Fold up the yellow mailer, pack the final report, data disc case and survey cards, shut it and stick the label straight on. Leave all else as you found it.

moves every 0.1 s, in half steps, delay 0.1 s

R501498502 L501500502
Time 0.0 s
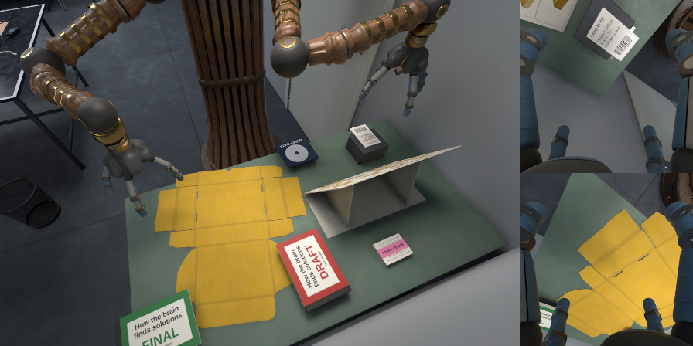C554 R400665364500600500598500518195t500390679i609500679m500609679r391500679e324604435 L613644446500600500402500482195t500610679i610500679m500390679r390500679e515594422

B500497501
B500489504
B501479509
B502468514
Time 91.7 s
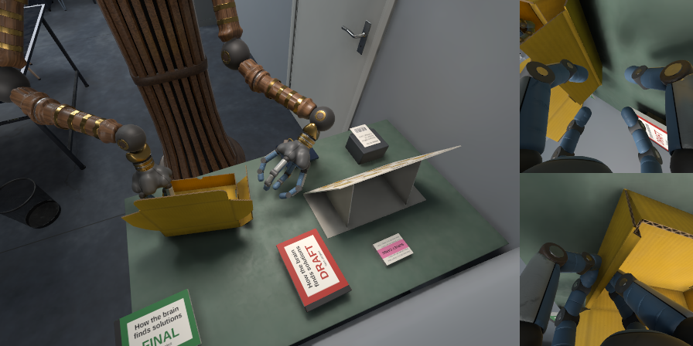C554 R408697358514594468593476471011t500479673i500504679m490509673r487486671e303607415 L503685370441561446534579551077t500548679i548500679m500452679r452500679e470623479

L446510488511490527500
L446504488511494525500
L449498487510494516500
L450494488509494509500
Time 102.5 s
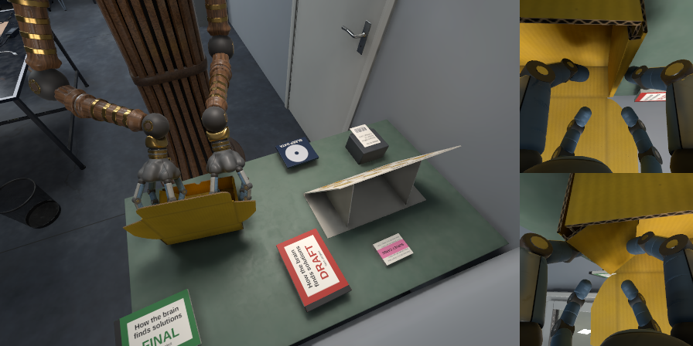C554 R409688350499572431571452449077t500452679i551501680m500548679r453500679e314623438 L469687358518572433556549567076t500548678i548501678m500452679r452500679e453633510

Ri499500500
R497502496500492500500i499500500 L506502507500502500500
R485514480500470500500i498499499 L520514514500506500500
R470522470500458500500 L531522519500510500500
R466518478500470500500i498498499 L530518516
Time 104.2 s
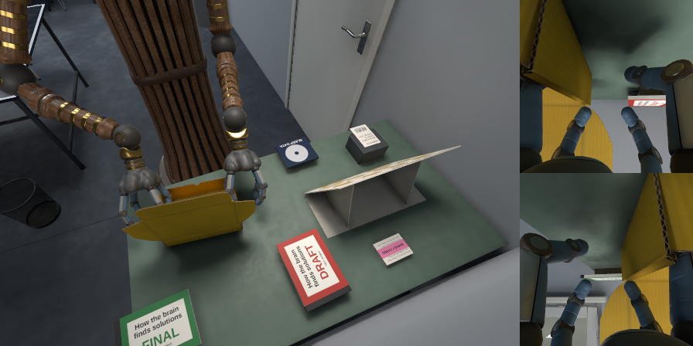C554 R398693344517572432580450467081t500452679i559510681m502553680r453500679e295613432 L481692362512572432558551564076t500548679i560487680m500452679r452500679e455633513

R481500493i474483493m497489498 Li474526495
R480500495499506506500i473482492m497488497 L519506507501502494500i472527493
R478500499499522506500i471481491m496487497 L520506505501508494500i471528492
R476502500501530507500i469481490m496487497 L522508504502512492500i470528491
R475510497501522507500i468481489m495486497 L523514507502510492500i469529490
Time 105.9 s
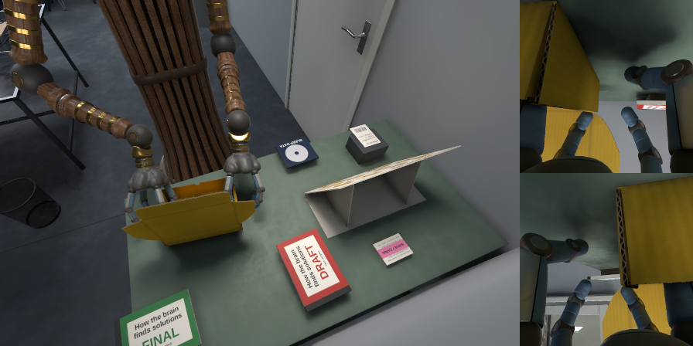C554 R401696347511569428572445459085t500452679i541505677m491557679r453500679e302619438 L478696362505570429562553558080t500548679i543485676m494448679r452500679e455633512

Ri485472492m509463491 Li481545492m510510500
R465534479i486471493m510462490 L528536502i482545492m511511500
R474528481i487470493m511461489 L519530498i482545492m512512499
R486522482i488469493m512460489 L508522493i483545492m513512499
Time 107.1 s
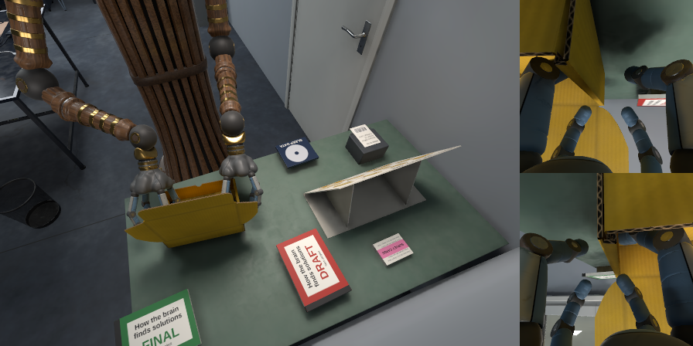C554 R407691341509571431574449457059t500452679i551480678m505530674r453500679e309620434 L478692356510572431560551562074t500548679i548512679m501454679r452500679e454632508

R553510448498484508500i482503496m507497499 L575506504502484492500i484514493
R550508450499484506500i482503496m502500501e543480441 L568506505503486493500i484512493
R539508459499488506500i482504496m501503502e534478445 L557504506503490495500i484512493
R529508467499492506500i482504495m500504502 L543504507503492495500i484511493
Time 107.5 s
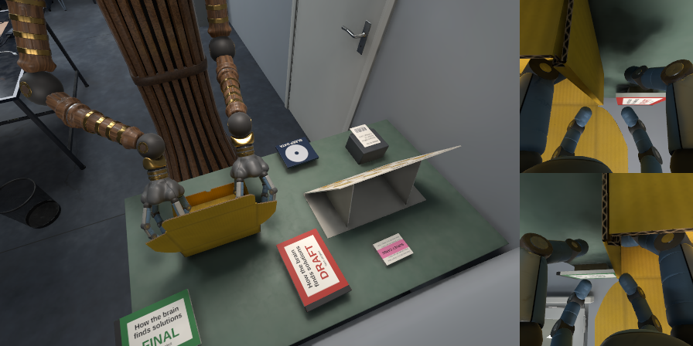C554 R421692332516572432580450466062t500452679i550486679m508533674r453500679e319618424 L491692356519572433553551568075t500548679i549510679m500453679r452500679e454632504

R522506486500494504500i481503495m498503502 L518502504i484510493
R522502501i482502494m498503502 L492500498i485508494
R522496510i484502494m500503501 L476494495i488506495
R523490513i489499496m497504501 L473490496i493502498
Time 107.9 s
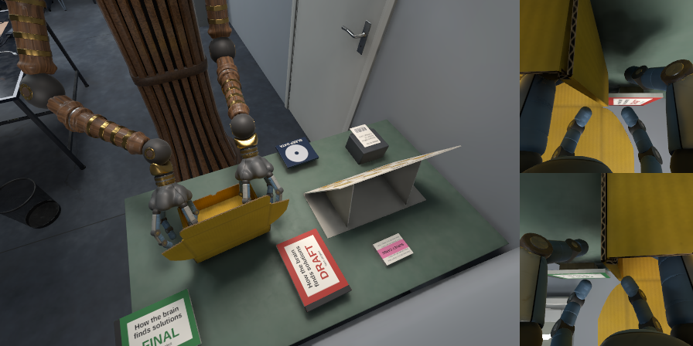C554 R428693329519572433582451470069t500452679i542494678m506541678r453500679e324616419 L494692355522572434550550571075t500548679i541513676m500453679r452500679e454632503

R516490512i497500498m495505501 L481492498i499498500
R507496508499500502500i509505503m495505501 Li508490504
Ri514506505m496503501 Li512487505
Ri513505504m498502500 Li511489504
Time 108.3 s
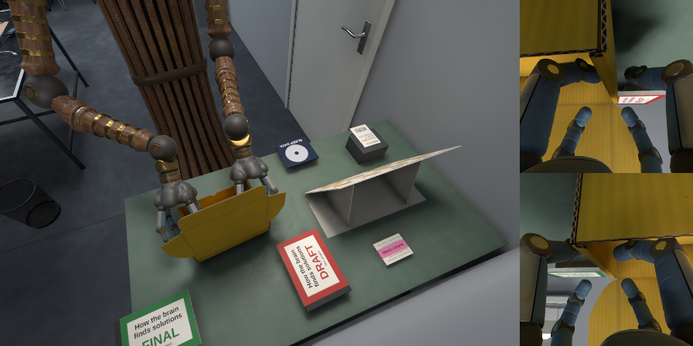C554 R432691330518572433582452470074t500452679i534495674m502546679r453500679e326616419 L490691354523572434551549571075t500548679i536513675m500453679r452500679e454632503

Li507493502
Ri504501501
hold
R498498504
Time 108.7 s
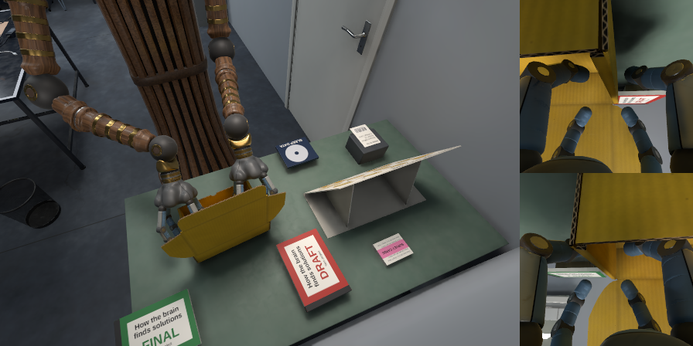C554 R432691330517572433582452470076t500452679i547500679m500548679r453500679e327616419 L490691354523572434551548571075t500548679i547500679m500453679r452500679e454632503

hold
hold
hold
R502486505500496500500 L494486513500494500500
R505470509500492500500 L490470522500490500500
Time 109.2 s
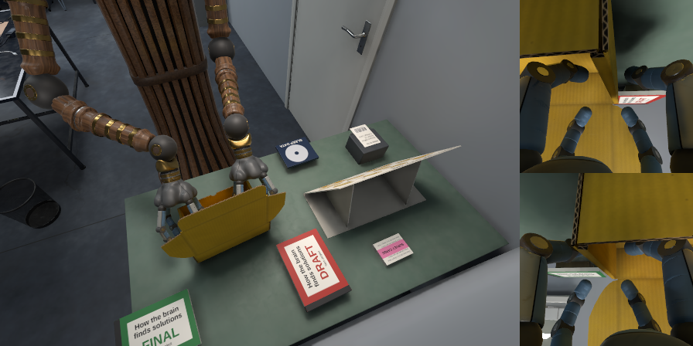C554 R431691331517572433582452470076t500452679i548500679m500548679r453500679e326616419 L490691354523572434551548571075t500548679i547500679m500453679r452500679e454632503

R503456504506490501500 L493456515505490503500
R504448497514488504500e483464450 L499446506514490509500e487494467
R498434495522484506500e479448435 L500432509519488511500
R488424501527482508500e470444435 L499424522523488513500
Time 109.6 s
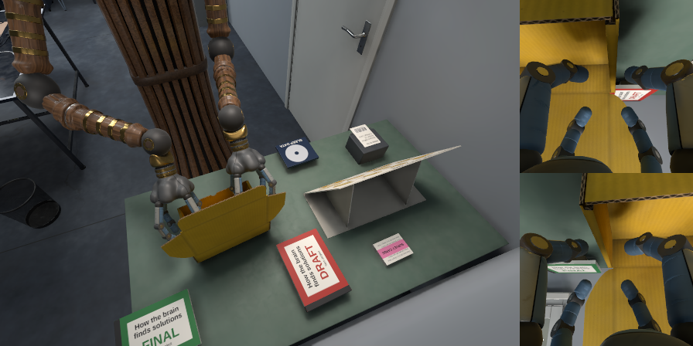C554 R432683331521575438585454474076t500452679i548500679m500548679r453500679e322612414 L489682357526575439544547577075t500548679i547500679m500453679r452500679e453632503

R458432518525486507500e451454459 L502436556523490513500
R431450539522488506500e433468488 L497456587518492513500
R414464548519492507500e422476506 L495472606513494510500
R410470551516492508500e424476511 L496476608511496510500
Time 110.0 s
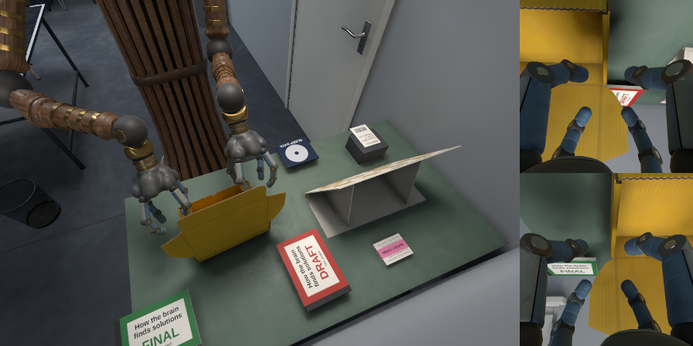C554 R424670335523586454590463476076t500452679i548500679m500548679r453500679e311603406 L488670368522586453534538586076t500548679i547500679m500453679r452500679e452631502

R411474549516492508500e428476513 L498480607513498510500
R412478547519494507500e431474516 L497482605514496509500
R413478545519494507500e431470516 L497482605514496509500
R412476547518494508500 L497480605513496510500
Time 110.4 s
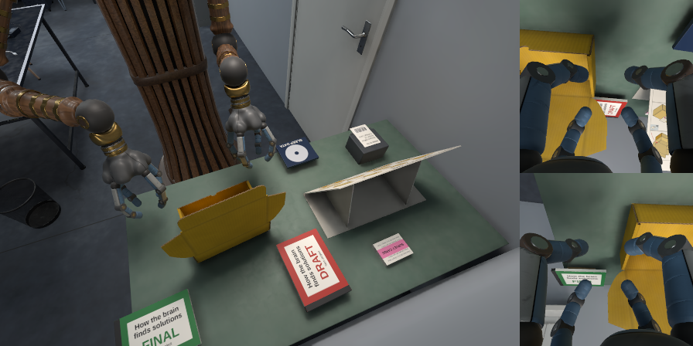C554 R405664346521591465593470477076t500452679i548500679m500548679r453500679e294599411 L487665392518590461529533590076t500548679i547500679m500453679r452500679e456633517

R411474549516494508500 L498480607515496511500
R411474549516494508500 L498480607515496511500
R411474549518494508500 L497480607514496509500
R414476548518494508500 L497482607514498509500
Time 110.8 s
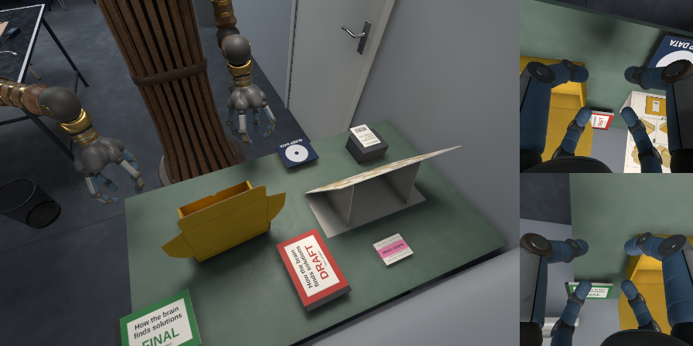C554 R385659356518596477595477479076t500452679i548500679m500548679r453500679e278592417 L486660414512594469524527593076t500548679i547500679m500453679r452500679e460633531

R421478542516494508500 L498482607513498510500
R432480537513494506500 L497482605513496510500
R446484530511496505500 L497482596513496510500
R460488523509496504500 L499484583512498508500
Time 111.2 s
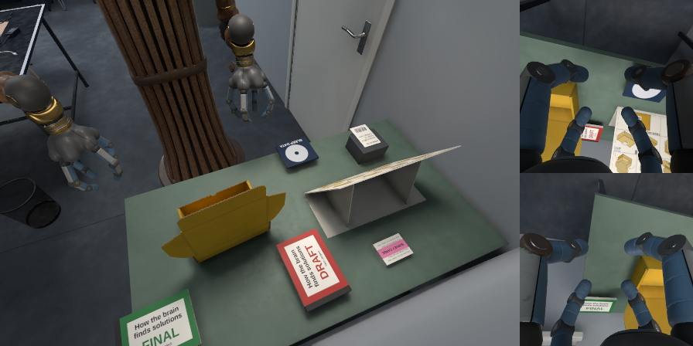C554 R368655366515598488597483481076t500452679i548500679m500548679r453500679e266584423 L485656437507597478520521596076t500548679i547500679m500453679r452500679e462631546

R481494513 L501488564508498506500
R496498505 L500492547506498505500e505492527
L501496527
L501500512
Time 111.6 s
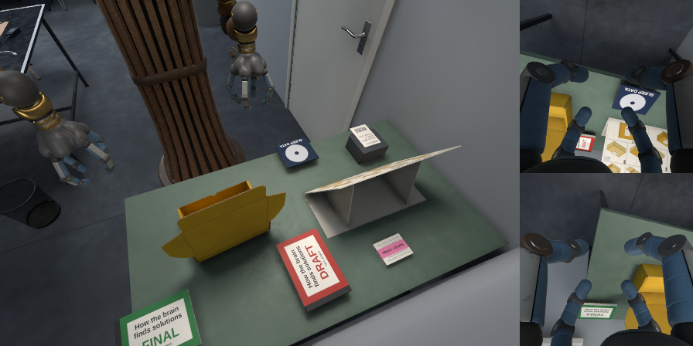C554 R363653369513599492597485482076t500452679i548500679m500548679r453500679e262582425 L484653452503599483518516597076t500548679i547500679m500453679r452500679e462628556

hold
hold
hold
B505503498
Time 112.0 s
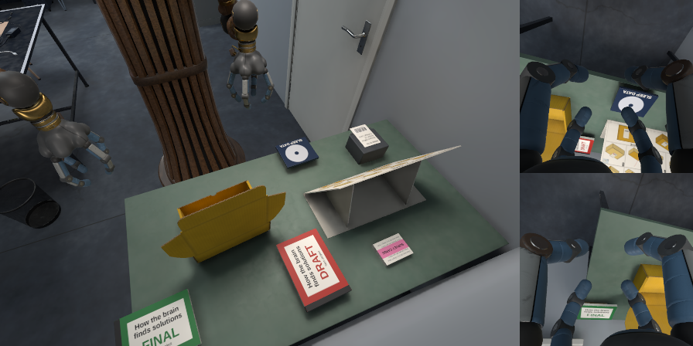C554 R363653369513599492597486482076t500452679i548500679m500548679r453500679e263582425 L484653453502599484518515597076t500548679i547500679m500453679r452500679e462628556

B515508494
B525513490
B534517486
B543521483
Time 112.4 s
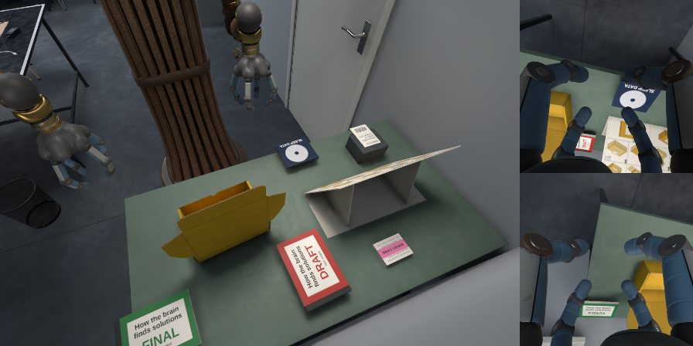C554 R365653365513599491597485480076t500452679i548500679m500548679r453500679e266582423 L489653446502599484520516597076t500548679i547500679m500453679r452500679e468628551

B549525481
B552526480
B552526479
B552526479
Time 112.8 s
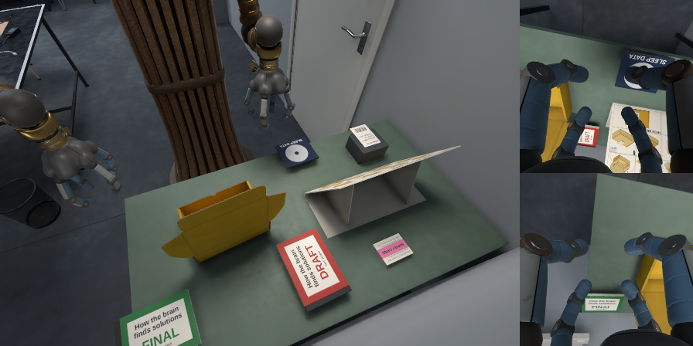C554 R375653349512599491596486474076t500452679i548500679m500548679r453500679e278582415 L503654423501599484526515595076t500548679i547500679m500453679r452500679e487628531

B549525480
B544522482
B538519485
B530515489
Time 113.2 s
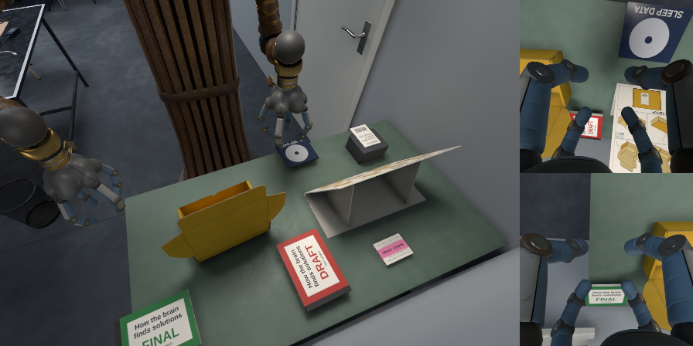C554 R383654335512599490594486469076t500452679i548500679m500548679r453500679e290582406 L515654401500599484531515594076t500548679i547500679m500453679r452500679e505628510

B520510492
B509505496
hold
hold
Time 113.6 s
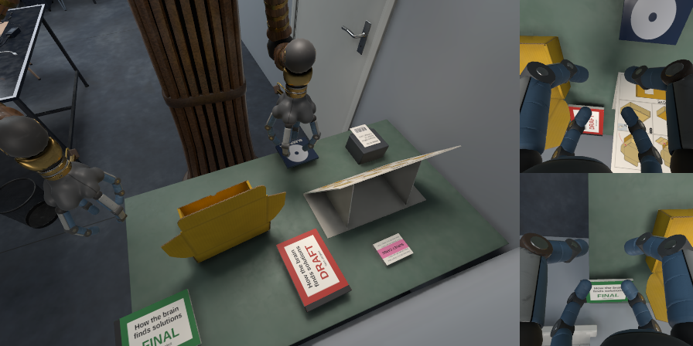C554 R386654330512599490593486467076t500452679i548500679m500548679r453500679e295581402 L519654394499599484533515593076t500548679i547500679m500453679r452500679e513628500

hold
hold
hold
hold
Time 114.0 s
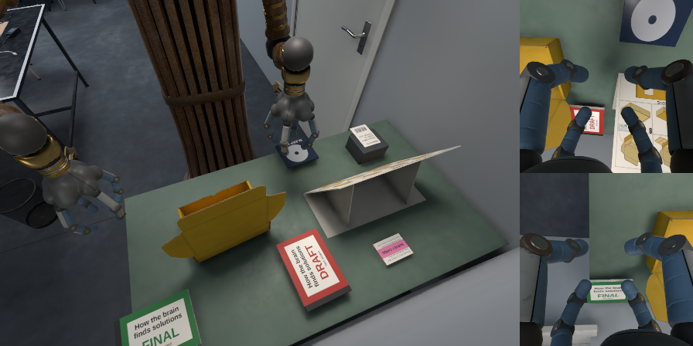C554 R385653331512599490593485467076t500452679i548500679m500548679r453500679e295582402 L518653394500599484533515593076t500548679i547500679m500453679r452500679e513628500

hold
hold
hold
R501498502t500492502i508500502m500508502r492500502
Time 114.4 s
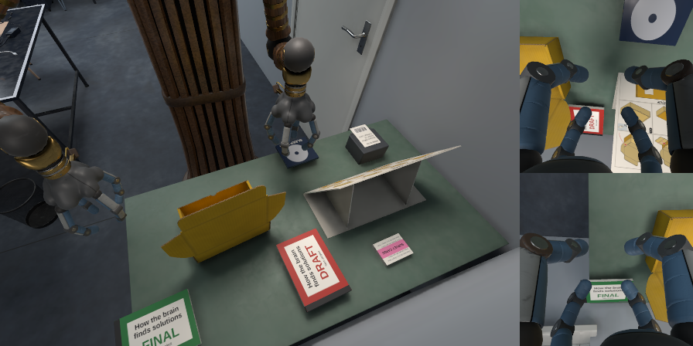C554 R385653330512599490593486467076t500452679i548500679m500548679r453500679e295582402 L518653394500599484533515593076t500548679i547500679m500453679r452500679e513628500

Rt500464504i534500503m500534503r466500503
Rt500435494i565500495m500564496r435500495
Rt500432485i577500483m500576484r423500483
Rt500447478i560500479m500560479r440500479
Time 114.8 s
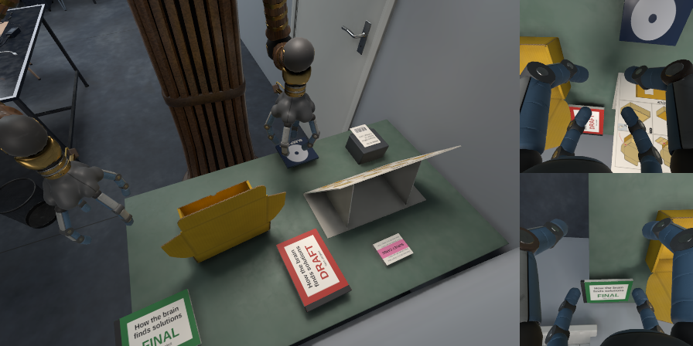C554 R385653330512599490593486467168t500404680i592500681m500592681r408500681e295582401 L518653394500599484533515593076t500548679i547500679m500453679r452500679e513628500

Rt500471483
Rt500487491
Rt500490492
Rt500492493
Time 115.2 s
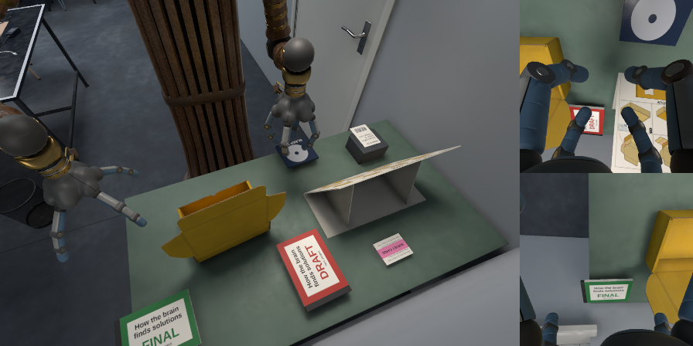C554 R385653330512599490593486467195t500368664i638500662m500637662r363500662e295582401 L518653394500599484533515593076t500548679i547500679m500453679r452500679e513628500

Rt500498497 Lt500505501i505500501m500495501r495500501
Lt500528504i528500503m500472503r473500503
Lt500557499i560500498m500440498r440500498
Lt500572485i578500485m500424486r423500485
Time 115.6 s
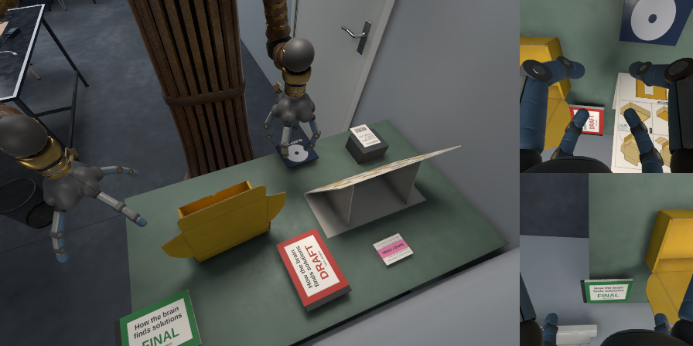C554 R385653330512599490593486467195t500363659i638500662m500637662r362500662e295582401 L518653394500599484533515593107t500565682i562500682m500438682r438500682e513628500

Lt500558479i565500479m500435479r435500479
Lt500534482
Lt500515490
hold
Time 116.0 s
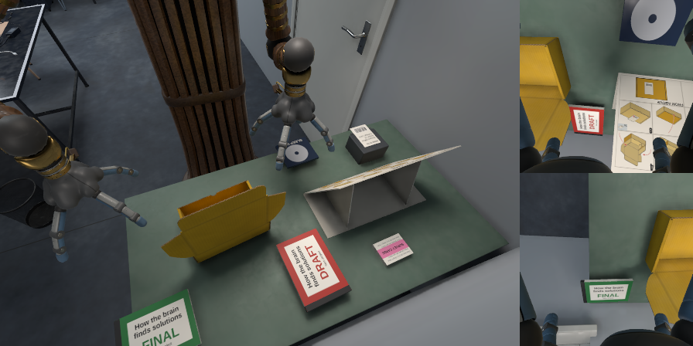C554 R385653330512599490593486467195t500363659i638500662m500637662r362500662e295582401 L518653394500599484533515593195t500627667i635500664m500365663r364500663e513628500

hold
R511498526501500502500t500503502i497500501m500497501r503500501 L499516516502502501500t500487510i498500501m500502501r502500501
R522498546503500503500i496500503m500496503r504500503 L495534534506504500500t500484513i491500505m500509505r509500505
R526498541505502505500t500510506i485500509m500485509r515500509 L492550550511504499500t500486511i487500508m500513508r513500508
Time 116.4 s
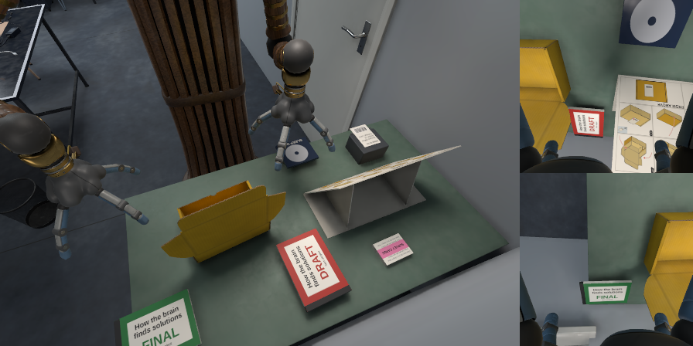C554 R387654334511599491593487467195t500364660i636500663m500635663r364500663e295582402 L518656396499599485534514593195t500630666i637500662m500363662r363500662e513627501

R521496512506504508500t500499500i499500500m500499501r501500501 L492558556511504499500t500490507i488500508m500513508r512500508
R504498464506502508500t500505503i489500506m500488506r512500506 L492564558511506499500t500498501i490500506m500510506r510500506
R485500421t500498500i504500496m500505496r496500496 L490566555510506501500t500499501i492500505m500508505r508500505
R480502401503500503500r496500497 L490570551510506501500t500498501i493500505m500506504r507500505
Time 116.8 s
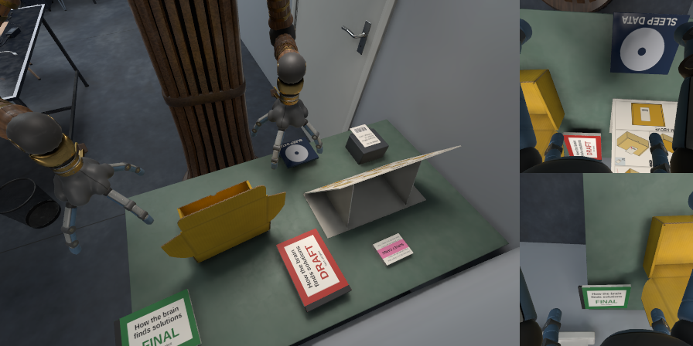C554 R389653331506600495593493465195t500369663i628500668m500627668r373500668e299583396 L516669408500600494538506592195t500619674i623500671m500377671r377500671e516623513

R485504400i506500496 L491574545510504501500m500505503r505500503
R499508402501502502500 L495572532506502500500t500498500i495500502m500505502r506500502
R513514404 L497564518t500489503i482500506m500518506r518500506
R530522411499500504500e556492427 L502552509t500500499i496500502m500502501r503500502
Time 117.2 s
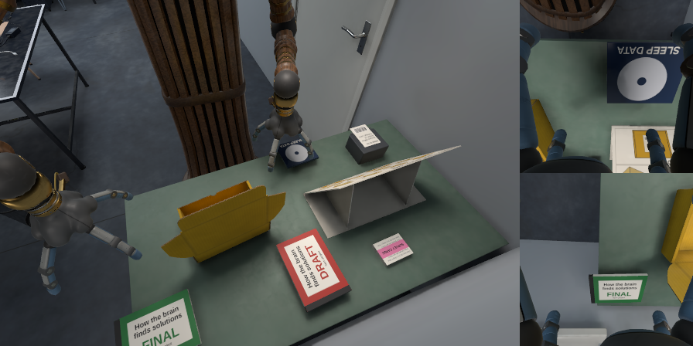C554 R387655309504600498593495464195t500368663i633500664m500632664r368500665e305580382 L514685416500600500540500592195t500616675i616500675m500384675r385500675e518619520

R543530416499500504500e565494427 L501538502t500493503i489500504m500511504r511500504
R555534422e574500432 L502520501t500505499i509500497m500492498r491500497
R562536428498502501500e581504436
R563538431498502501500e586504439 Lt500505498
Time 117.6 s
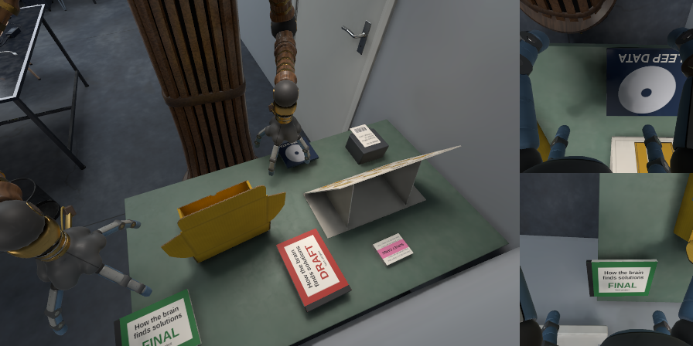C554 R396662290503600499593497464195t500367663i633500664m500632664r367500665e319579366 L514692416500600500540500592195t500613676i610500678m500390677r390500678e518618521

R563538433499500502500e591500443
R565538433e597498444
R565542433497500503500e602496448
R560548436e609498454
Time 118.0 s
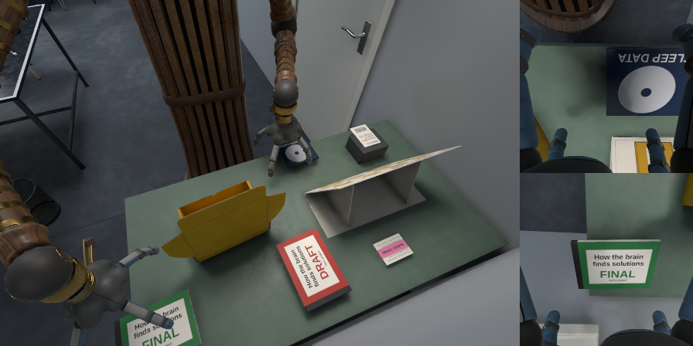C554 R410671275501600501593499463195t500367663i633500664m500632664r367500665e339578353 L514692416500600500540500592195t500616675i616500675m500384676r384500675e518618521

R554554441498500501500
R539562459
R523566479
R506556493
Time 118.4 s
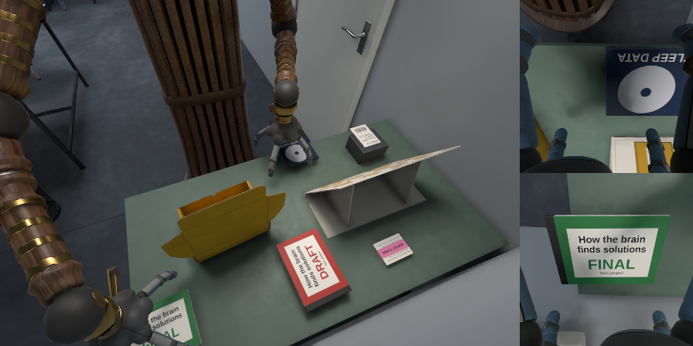C554 R420684264500600501593500463195t500368663i633500664m500632664r367500664e363578345 L514692416500600500540500592195t500616675i616500675m500384676r384500675e518618521

R498542499
R498524501
hold
hold
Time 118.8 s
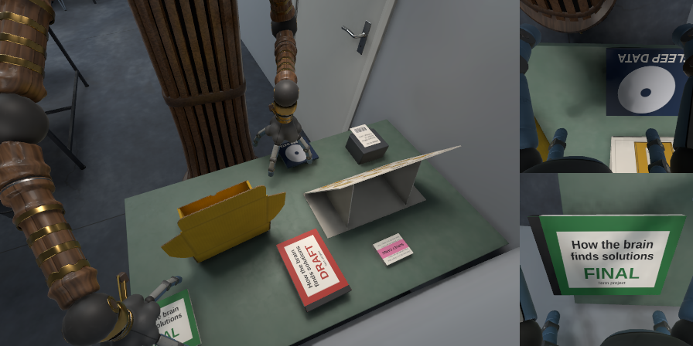C554 R420692263500600500593500463195t500368663i633500664m500632664r367500664e371581346 L514692417500600500540500592195t500616675i616500675m500384676r384500675e518618521

hold
R499514504t500504503i497500502m500497502r502500501
R499530502t500509507i491500506m500491506r508500505
R501530502t500512509i488500508m500488508r512500507
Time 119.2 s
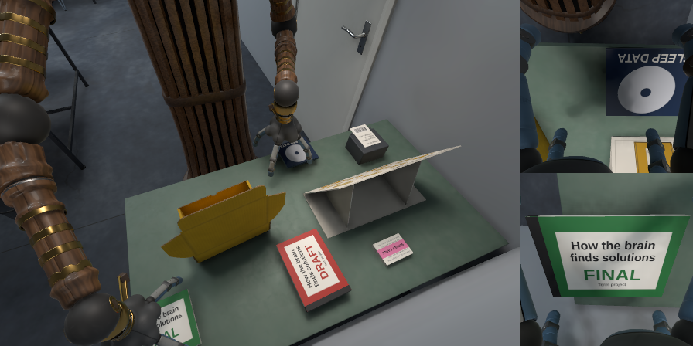C554 R420694263500600500593500463195t500370665i632500665m500631665r368500665e371582346 L514692417500600500540500592195t500616675i616500675m500384676r384500675e518618521

R501520502t500511508i490500507m500490507r511500507
R499510504t500509507i490500507m500489507r511500508
Rt500508505i487500507m500488507r511500507
Rt500508505i486500506m500487506r512500507
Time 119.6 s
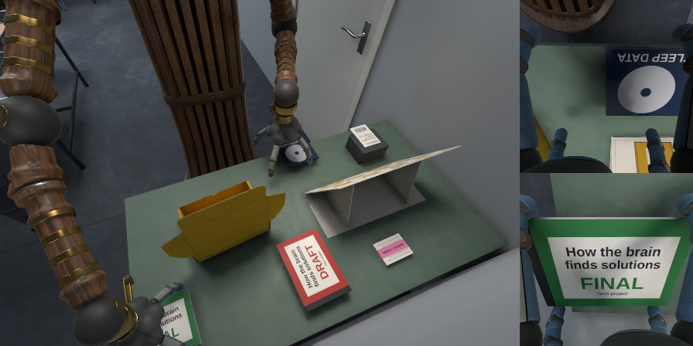C554 R421698263500600500593500463195t500383675i619500674m500619674r380500673e376583347 L514692416500600500540500592195t500616675i616500675m500384676r384500675e518618521

Rt500497498i498500501m500499500r502500501
Rt500506501i486501505m501486505r516499505
Rt500517504i470501508m501470508r532499508
Rt500527507i456502509m502456509r545499509
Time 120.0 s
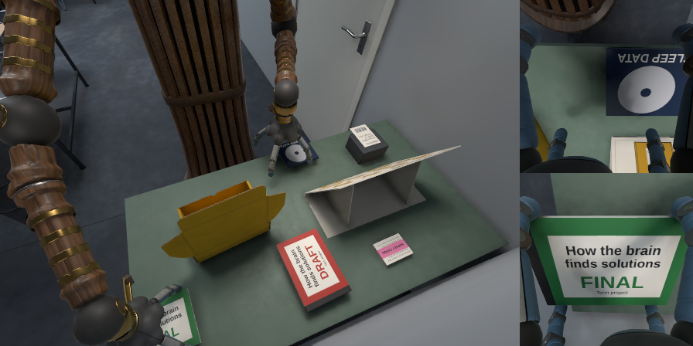C554 R421698263500600500593500463195t500384675i615499676m499615676r385501676e376583347 L514692417500600500540500592195t500616675i616500675m500384676r384500675e518618521

Rm503459508r542497508
Rt500526507i460506508m506462508r539493508
R499494502t500526506i461507507m507463507r537490507
R499472502i461508507m508463507r537489507
R499442504m509463507r537488507e460478488
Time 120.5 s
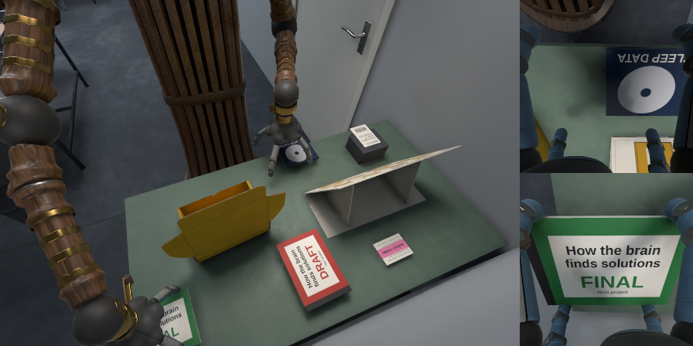C554 R421698263500600500593500463195t500387676i610496677m496610677r390505677e376583347 L514692417500600500540500592195t500616675i616500675m500384676r384500675e518618521

R491418518i461509507r537487507e424468489
R481412536i462510507m510463507r537485507e409474499
R467438565e398496521
R456468587i462511507m511463507r537484507e397512539
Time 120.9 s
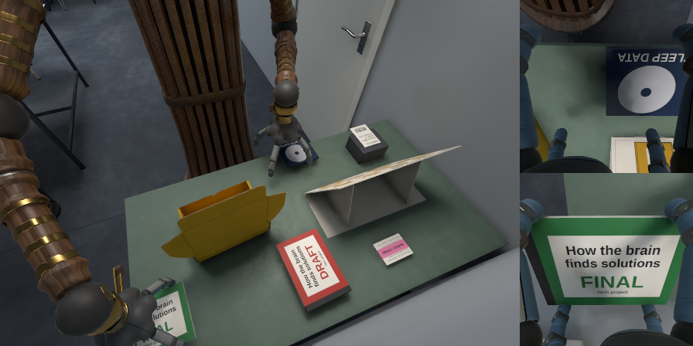C554 R419684267500600499593500463195t500387676i610496677m496610677r390504677e359578346 L514692416500600500540500592195t500616675i616500675m500384676r384500675e518618521

R451490600502498501500t500527506m512464507r537483507e402522551
R451494600i461512507r536482507e411522556
R452498603e418520560
R452498603t499528507i461513507m514464507r536480507e424518563
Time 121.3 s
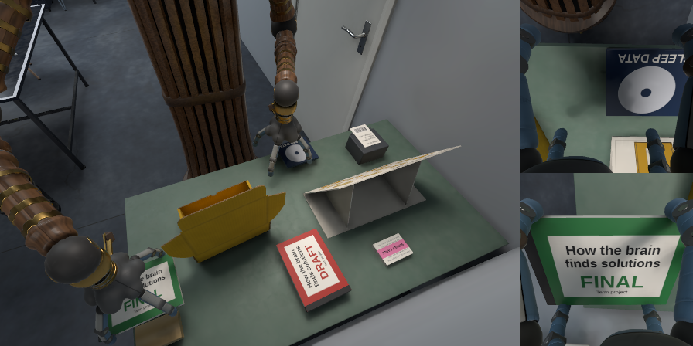C554 R409680286500600498593500464195t500387676i610496677m496610677r389504677e336582357 L514692417500600500540500592195t500616675i616500675m500384676r384500675e518618521

R452498603e428514565
R453498601504498499500t499528507i461514507m515465507r536479506e431510566
R453498601t499527507i461515507r536478506e435508567
R452498603e437504569
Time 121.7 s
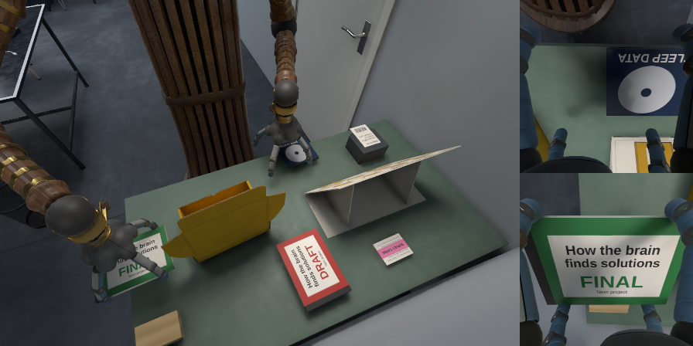C554 R399680308500600499593499464195t500386676i610496677m496610677r389503677e319586372 L514692417500600500540500592195t500616675i616500675m500384676r384500675e518618521

R454498603t499528506i461516506m517466506r535477505
R465498602t499528507
R501500598502498501500t499528507i461517506m518467506r535476505
R542500587t499528507
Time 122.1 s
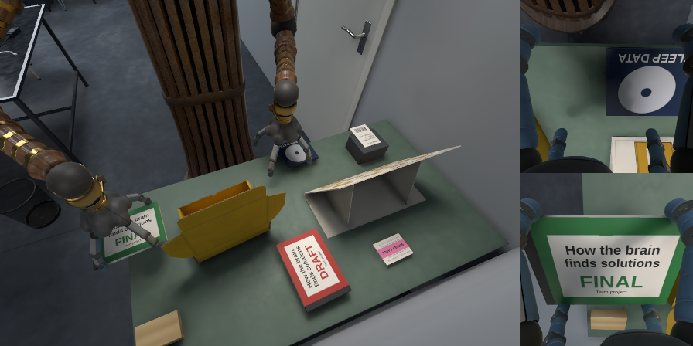C554 R389680330501600499594499465195t500386675i610496677m496610677r389502677e306586389 L514692417500600500540500592195t500616675i616500675m500384676r384500675e518618521

R576502568t498529507m519467506
R598502549t498529507i461518507m520467506
R605502540501498502500t498529507
R605502540t498529507m521467505r534477505
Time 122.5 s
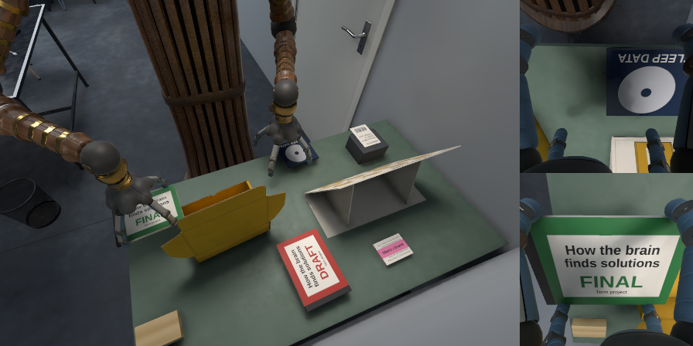C554 R403681345500600499594499465195t500386676i610496677m496610677r389502677e311593390 L514692417500600500540500592195t500616675i616500675m500384676r384500675e518618521

R605502540t498529507i460519506
R605502540501498498500t498529507m522467505
R603502540t498530507i461519506
R601502539t498530507i461520506m523467505
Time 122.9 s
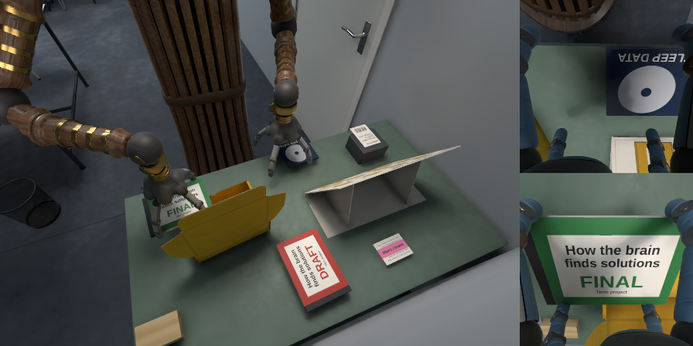C554 R426682353499600500594501466195t500386676i610497677m496610677r389502677e328602384 L514692416500600500540500592195t500616675i616500675m500384676r384500675e518618521

R592502536t498530507e575520471
R581500531t498530507m524467505e566512473
R562500524t498530507
R543500518t498530507i462521506r533476505
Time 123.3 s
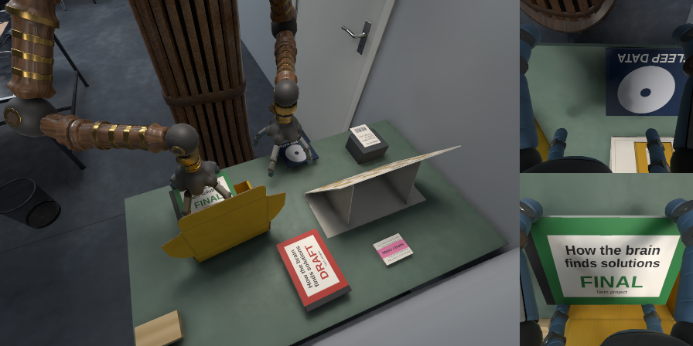C554 R446683360499600500594501467195t500386676i611497677m496610677r389502677e345608379 L514692417500600500540500592195t500616675i616500675m500384676r384500675e518618521

R522498510t498530507m525467505
Rt498531507
Rt498531507
Rt498531507i462522506
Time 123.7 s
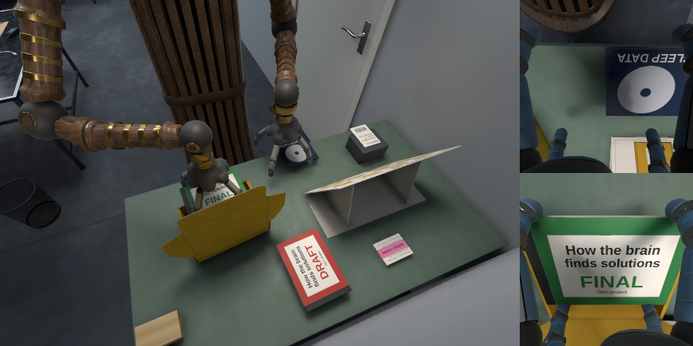C554 R453683363500600500594500467195t500386676i611497677m496610677r389502677e350609378 L514692417500600500540500592195t500616675i616500675m500384676r384500675e518618521

Rt497531507
Rt497531507
R504492493498498499500t497531507i462522506r534476505
R513486477494498498500t497531507m525466505
